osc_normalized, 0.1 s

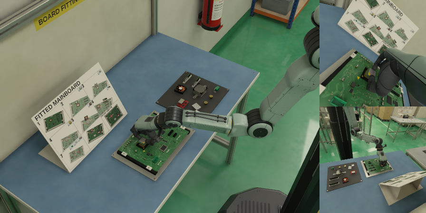R 695 22 42, 6 -2 -100, 92 -39 7, 11, tips 22 35 129, 24 76 131, 8 54 76, -13 51 67. Camera 454 1084 1387, 11 -69 -72, -99 -16 1

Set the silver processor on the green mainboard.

[0.005, 0.006, -0.021, 0.003, -0.003, -0.009, 1.00, 0.000, 0.000, 0.000, 0.000, 0.000, 0.000, 0.000, 0.000, 0.000, 0.000, 0.000, 0.000]
